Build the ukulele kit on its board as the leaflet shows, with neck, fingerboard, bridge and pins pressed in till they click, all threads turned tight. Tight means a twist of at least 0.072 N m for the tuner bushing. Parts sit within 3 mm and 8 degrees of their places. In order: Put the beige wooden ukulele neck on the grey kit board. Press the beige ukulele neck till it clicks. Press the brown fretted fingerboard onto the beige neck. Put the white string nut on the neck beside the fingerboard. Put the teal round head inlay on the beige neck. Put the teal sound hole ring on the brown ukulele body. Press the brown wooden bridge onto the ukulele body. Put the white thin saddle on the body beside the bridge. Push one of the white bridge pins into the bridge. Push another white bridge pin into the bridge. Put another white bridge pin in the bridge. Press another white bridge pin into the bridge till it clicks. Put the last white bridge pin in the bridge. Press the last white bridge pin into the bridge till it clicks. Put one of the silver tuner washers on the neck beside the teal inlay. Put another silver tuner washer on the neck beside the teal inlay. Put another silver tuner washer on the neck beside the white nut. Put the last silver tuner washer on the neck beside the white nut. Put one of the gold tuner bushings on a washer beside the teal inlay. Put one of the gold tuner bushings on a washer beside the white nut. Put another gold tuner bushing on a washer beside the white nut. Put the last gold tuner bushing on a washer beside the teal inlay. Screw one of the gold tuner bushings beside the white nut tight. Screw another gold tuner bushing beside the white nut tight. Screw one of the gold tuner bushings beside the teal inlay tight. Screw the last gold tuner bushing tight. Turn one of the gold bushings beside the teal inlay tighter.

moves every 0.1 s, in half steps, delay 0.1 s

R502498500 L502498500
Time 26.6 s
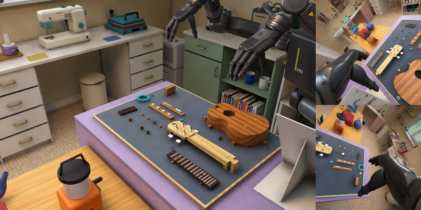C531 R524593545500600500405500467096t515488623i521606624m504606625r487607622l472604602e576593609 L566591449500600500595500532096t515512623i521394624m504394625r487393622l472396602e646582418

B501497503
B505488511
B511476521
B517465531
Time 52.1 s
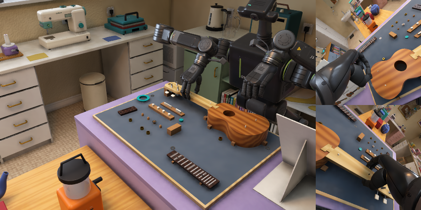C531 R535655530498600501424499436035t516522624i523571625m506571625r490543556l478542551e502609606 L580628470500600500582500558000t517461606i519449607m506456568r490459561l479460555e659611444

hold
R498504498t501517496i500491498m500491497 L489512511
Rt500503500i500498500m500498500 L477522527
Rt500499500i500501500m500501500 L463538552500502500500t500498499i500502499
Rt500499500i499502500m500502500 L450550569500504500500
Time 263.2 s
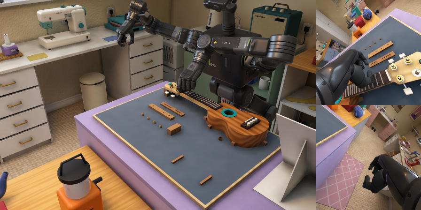C531 R454628621500600500424500436010t518529607i518565607m506544574r490540566l478539559e486622700 L529649522498600498575503566010t518471606i517435608m506457574r490459566l479461559e606591491

L536512420500584500500e643582470
L532512422500580500500e616568488
L532512422500578500500
L532512426500576498500
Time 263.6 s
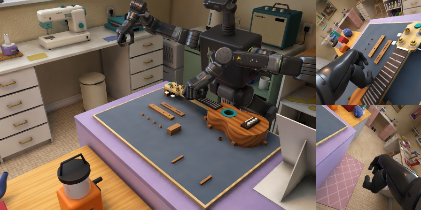C531 R454628621500600500423500436010t518529607i518565607m506544574r490540566l478539559e487623700 L537651506498600500599502510010t518471606i517435608m506457574r490460566l479461560e635609484

L532512426500576498500
L530512426498576500500
L534514420498582500500
L538514416498586500500
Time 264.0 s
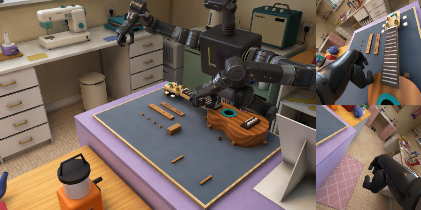C531 R454629621500600500423500436010t518529607i518565607m506544574r490540566l478539559e487623700 L543653492499600500592501460010t518471606i517435608m506457574r490460566l479461560e639617483

L538514414500590498500
L537516412500590498500
L534518416498586498500
L532522424498580498500e444500495
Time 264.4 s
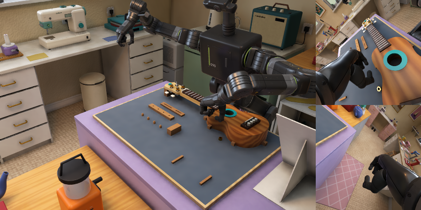C531 R454629621500600500423500436010t518529607i518565607m506544574r490540566l478539559e487623700 L551655476499600501554501416010t518471606i517435608m506457574r490460566l479461560e628620481

L527530439498566498500e456498498
L519538451498550498500
L510540469498530498500
L503536484
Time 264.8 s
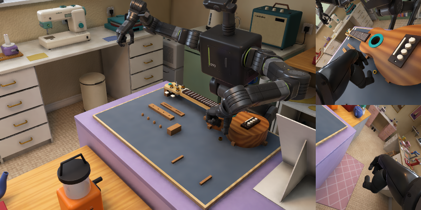C531 R454629621500600500423500436010t518529607i518565607m506544574r490540566l478539559e487623700 L556661467499600501521501402010t518471606i517435608m506457574r490460566l479461560e618621480

L500522494
hold
hold
hold
hold
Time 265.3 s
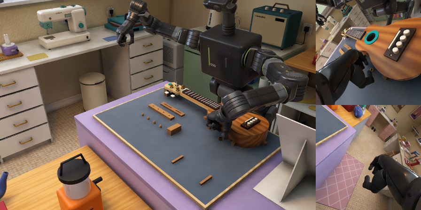C531 R454629621500600500423500436010t518529607i518565607m506544574r490540566l478539559e487623700 L556664466500600500520500402010t518471606i517435608m506457574r490460566l479461560e618622480

Rt500499501i500501503
Rt500493509i498509511
Rt501479517i497524517
Rt500467515i498532513
Rt498468507i500526505
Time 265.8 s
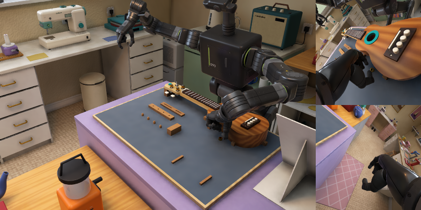C531 R454629621500600500423500436042t518509623i514589625m506544574r490540566l478539559e487623700 L556664466500600500520500402010t518471606i517435608m506457574r490460566l479461560e618622480

Ri501515499
Rt498490499i501507499
Ri500504499
hold
hold
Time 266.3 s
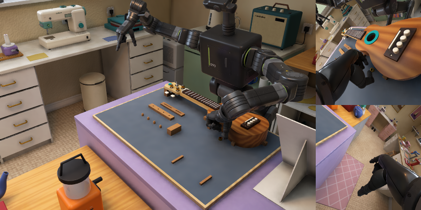C531 R454629621500600500423500436071t516488623i515606624m506544574r490540566l478539559e487623700 L556664466500600500520500402010t518471606i517435608m506457574r490460566l479461560e618622480

L498514496500498500500
L498524496500494498500
L498532496500492498500
L498530496500492498500
L498526496
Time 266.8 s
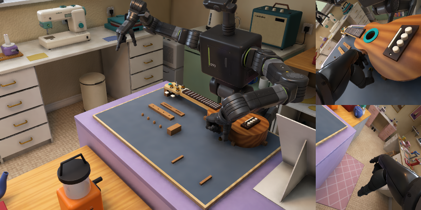C531 R454629621500600500423500436071t515488623i515606624m506544574r490540566l478539559e487623700 L556667466500600500523500403010t518471606i517435608m506457574r490460566l479461560e619623480

L498518496
L498512496
Lt500497501i501503500
Lt500495501i501505500
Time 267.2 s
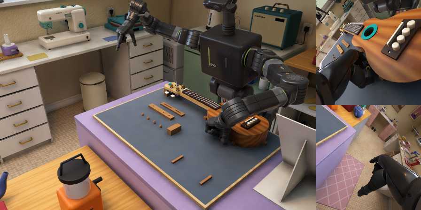C531 R454629621500600500423500436071t515488623i515606624m506544574r490540566l478539559e487623700 L555670467501600500525499403010t518471606i517435608m506457574r490460566l479461560e619625480

Lt500496500i501505500
Lt500497500i500505500
Li500505500
Lt500502499i500501499
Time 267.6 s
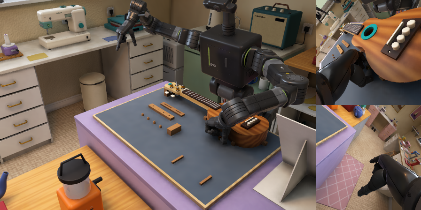C531 R454629621500600500423500436071t515488623i515606624m506544574r490540566l478539559e487623700 L555670467501600500525499403003t518467607i518440609m506457574r490460566l479461560e619625480

Lt500499498i500503498m500500499r500500499l500500499
Lt501496497i501505497m500500497r500500497l501500497
Li501505497
Lt500494498i501506497m500500497r500500497l501499497
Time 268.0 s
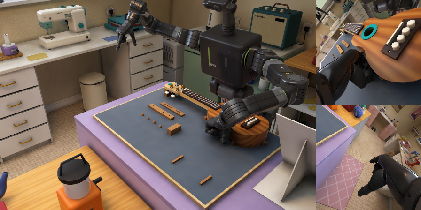C531 R454629621500600500423500436071t515488623i515606624m506544574r490540566l478539559e487623700 L555670466501600500525499403003t518467606i518442608m506457572r490460564l479461558e619625480

Lm500500497r500500497l501500497
L500490496m500500497r500500497l500500498
L500476496i501507497m500500497r500500497l500500498
L498456496
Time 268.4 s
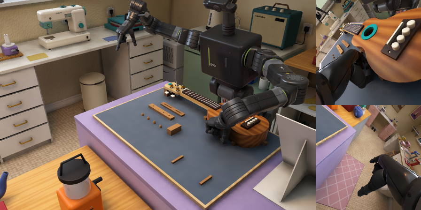C531 R454629621500600500423500436071t515488623i515606624m506544574r490540566l478539559e487623700 L556669467501600500525499403002t518466606i518442608m506457569r490460561l479461555e620624480

L494442502500498500500m500500497r500499497l500499498e518468503
L487432521500488500500e530464504
L478432545500476500500m500500497l500499498e542468504
L466448578502460502500r499499498e562480505
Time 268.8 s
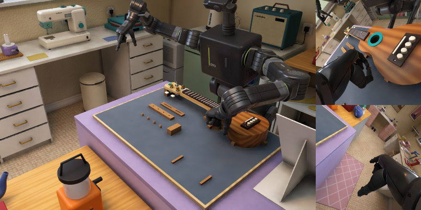C531 R454629621500600500423500436071t515488623i515606624m506544574r490540566l478539559e487623700 L555659468501600499528499404002t518466606i518442608m506457566r491459558l479460553e620620480

L455468602502448502500e566490505
L450484619502440502500m500499499l500499499e566490507
L448490623504438502500e554488507
L447492627504436504500m500499499r500498499e542480508
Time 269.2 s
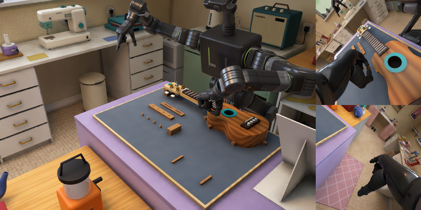C531 R454629621500600500423500436071t515488623i515606624m506544574r490540566l478539559e487623700 L546651490501600500561499421002t518466606i518442608m506456564r490458556l478459551e630616481

L446492625502438504500e520472509
L447492627502438504500e500462508
L448492625502438504500e479448511
L448492623502438504500e461430516
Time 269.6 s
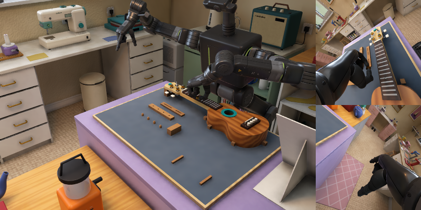C531 R454629621500600500423500436071t515488623i515606624m506544574r490540566l478539559e486623700 L535649515499600500588501452003t518466606i518442608m506455563r490457556l478458551e628609483

L450494617502442504500e439418525
L452494615502442504500
L454494613502442504500
L457496600500448504500
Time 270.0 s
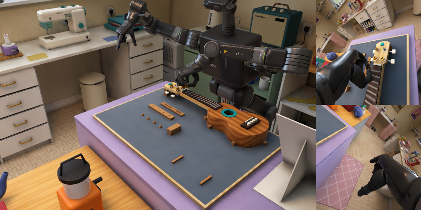C531 R454629621500600500423500436071t515488623i515606624m506544574r490540566l478539559e486623700 L527647535497600500599503484003t518466606i518442608m506455563r490457556l478458551e616598486

L464500584500458502500
L475508555502470502500e435446553
L486516531502482502500
L493516510
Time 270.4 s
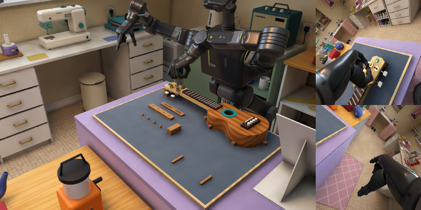C531 R454629622500600500423500436071t515488623i515606624m506544574r490540566l478539559e486623700 L520647553496600499599504513003t518466606i518442608m506455563r490457556l478458551e598585497

hold
hold
hold
L500500498500498500500
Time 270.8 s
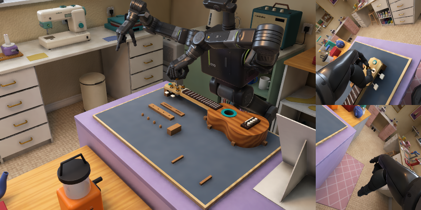C531 R454629621500600500423500436071t515488623i515606624m506544574r490540566l478539559e486622700 L519648554495600499598505517003t518466606i518442608m506455563r490457556l478458551e595584499

hold
hold
hold
L500504496
L500506496
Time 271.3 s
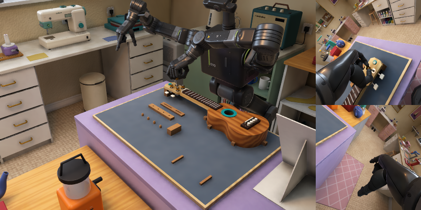C531 R454629621500600500423500436071t515488623i515606624m506544574r490540566l478539559e487622700 L519648554495600499598505518003t518466606i518442608m506455563r490457556l478458551e595584499

L500508498502502500500
L500510498
L500510496
L500510496
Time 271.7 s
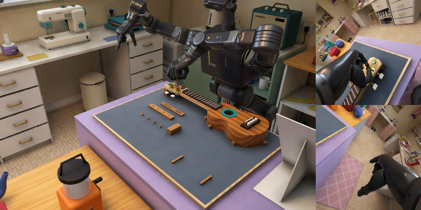C531 R454629621500600500423500436071t515488623i515606624m506544574r490540566l478539559e487622700 L519650554495600500598505517003t518466606i518442608m506455563r490457556l478458551e595585498

L498508498
L498508498
L498510498
L500510496
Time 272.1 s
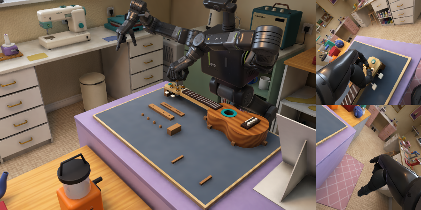C531 R454629621500600500423500436071t515488623i515606624m506544574r490540566l478539559e487622700 L519651555495600500598505517003t518466606i518442608m506455563r490457556l478458551e594585498

L500512496
L500512496
L498514498
L498514498
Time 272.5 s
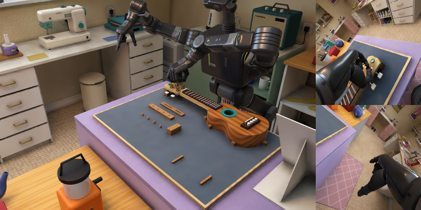C531 R454629621500600500423500436071t515488623i515606624m506544574r490540566l478539559e487622700 L519653555495600500598505517003t518466606i518442608m506455563r490457556l478458551e593586498

L498512498
L500512496
L500510496
hold
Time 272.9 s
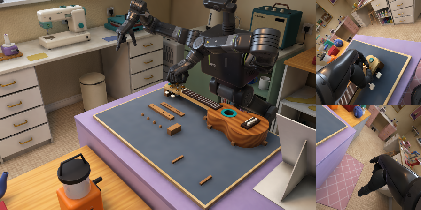C531 R454629621500600500423500436071t515488623i515606624m506544574r490540566l478539559e487622700 L519655554495600500598505517003t517466606i518442608m506455563r490457556l478458551e593587498

hold
R513504483500498500500t500509501i500496501 Lt500497499i501504498
R528506466500494500500t500514502i500490502 Lt500499500i500501500
R551510441500488500500t500515501i500489501 Lt500501500i500499500
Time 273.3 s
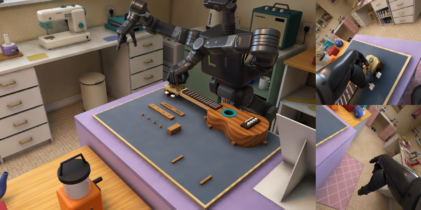C531 R457629619500600500424500434061t516496624i515601625m506544574r490540566l478539559e486622699 L519655554495600500598505517003t517467606i518442608m506455563r490457556l478458551e593587497

R568514422500486500500t500512500i500487500 L500498496t500502500i500498500
R583518408500482500500t500510500i500488500 L502486494500498498500t500503500i500498499
R589518401500480500500t500512500i500488500 L505470486500496498500t500500499i500500499
R593518399500480500500t500513500i500487500e467468436 L520456461502490498500t500504500i499496500m500500501e556472499
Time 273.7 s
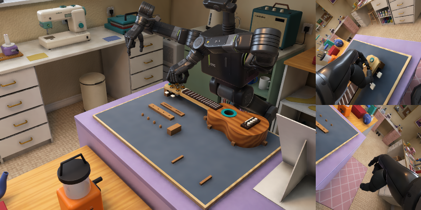C531 R472632603500600500432500426038t516511625i515585625m506544574r490540566l478539559e480619689 L520652554496600499598504518006t517469606i518440608m506455563r490457556l478458551e594586498

R593518399500482500500i500488500e468464424 L535452436502484500500t500502500i499495500m500501505r500501502l500501501
R595518397500480500500t500509500i500488500e472462415 L550448413500476500500m500500506r500502506l501502505
R593518397500480498500t500508500i500489500e471464401 L555450401500472498500m500500506r500502504l500502504
R593518399500480498500t500508500i500495500 L557450397500472496500m500500506r500502507l501502504
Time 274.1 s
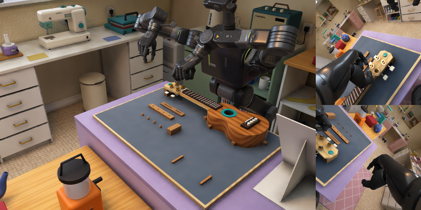C531 R488635586499600500441500419021t515522625i515571625m506544574r490540566l478539559e474614676 L527643541496600499596504529011t517471606i517435608m506456568r490458559l478460554e607584495

R591520399500480498500t500504500i500495500 L557452397500472496500m500501505r500501505l500501505
R593520399500480500500t500501499i500498499e492466376 L557452397500472496500m500500502
R591518399500480500500t500505498i501493498m500500499r500500499l500500499e502462378 L557452399502472498500m500500502r500500502
R589518401498480500500t500502500i500498500m499500500r500501500l501500500 L555454403502474498500i500501500e580538492
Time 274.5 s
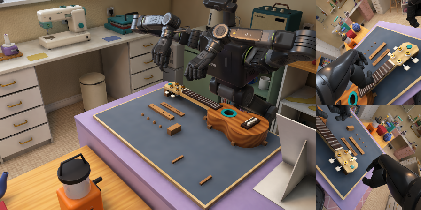C531 R509639565500600501454500411011t516528624i516564624m507544574r490540566l478539559e471607646 L540633519498600500587502549011t517471606i517435608m506456573r490460565l478461559e630589491

R583516408498482500500t500506499i500496499m500500499r500500499l501500499 L551456409500476498500r500500501e568536492
R572520422498486500500t500508498i500494498m500500497r500500497l500500497 L542464424500480496500
R557522439500488498500t499498501i499502501m500500501r500500501l500500501 L533472438500482498500l501500500
R534526460500492498500 L524480455500488498500
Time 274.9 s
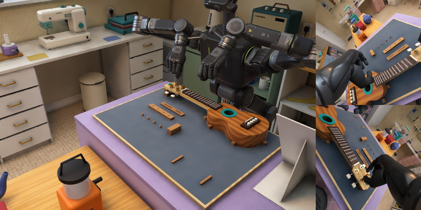C531 R523641550499600500463500407002t516535623i516559623m506544572r490540564l479540557e474604630 L549625506499600500580500560010t517471606i517435608m506457574r490460566l478461559e638594490

R515526479r500500502l500500502 L514488469498492498500
R504518494t500498500 L505494484
L500498494500498500500
hold
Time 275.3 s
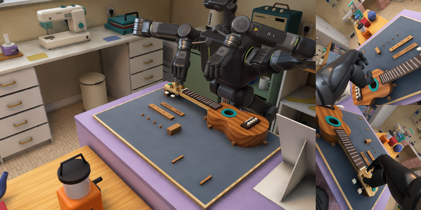C531 R526645547500600500465500406010t515529624i515565626m506543574r490540566l478539559e475606623 L552623500500600500577500564010t517471606i517435608m506457574r490460566l479461559e641596490

R498502498
hold
hold
hold
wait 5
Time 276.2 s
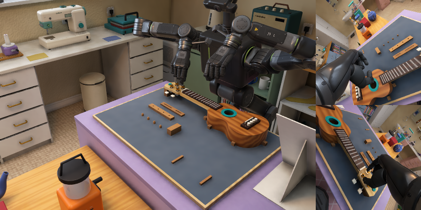C531 R526645547500600500465500406010t515529624i515565626m506543574r490540566l478539559e475606623 L552623500499600500577500564010t517471606i517435608m506457574r490460566l479461559e642596490

hold
hold
hold
R496504498 L496502500
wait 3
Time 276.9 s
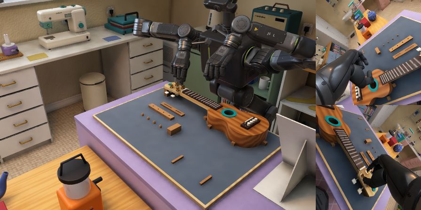C531 R526645547500600500465500406010t515529624i515565626m506543574r490540566l478539559e475606623 L552623500499600500577500564010t517471606i517435608m506457574r490460566l479461559e641596490

R498514498
R498526500
R498532500 L496502498
R498526500t500503500i500496500
R498516500500498500500t500505500i501494500
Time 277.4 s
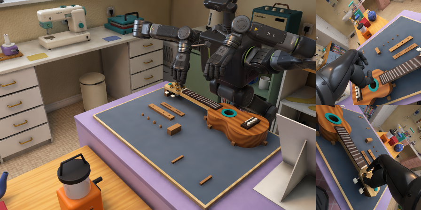C531 R526649547500600500465500406010t515529624i515565626m506543574r490540566l478539559e474609623 L552623500499600500577500564010t517471606i517435608m506457574r490460566l479461559e641596490

R498508498500496500500t500505500i501493500
R498502498500498500500t500504500i501493500
R498502498500502500500t500504500
Rt501504499i501494498m500500499
